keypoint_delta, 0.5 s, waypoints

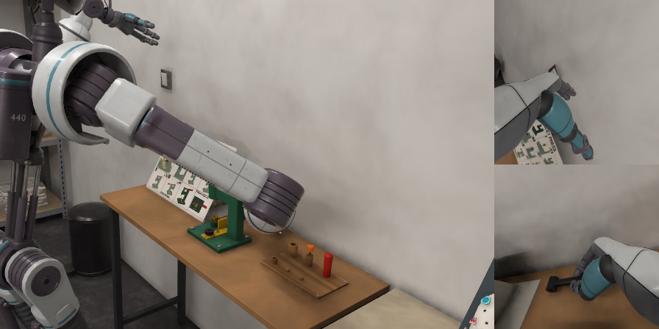R 87 814 1708, -39 65 65, 88 6 47, 0, tips 22 45 151, 24 73 153, 9 56 79. L -365 192 2080, 96 27 -9, 4 -44 -90, 119, tips 21 14 152, 30 -130 154, 6 -130 154. Base. Camera 837, 2 33 94, 100 -5 0

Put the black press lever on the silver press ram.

R497459496499501498499501498t503519494i504480493m500500500 L500500500t500500500m500500500 B500500500
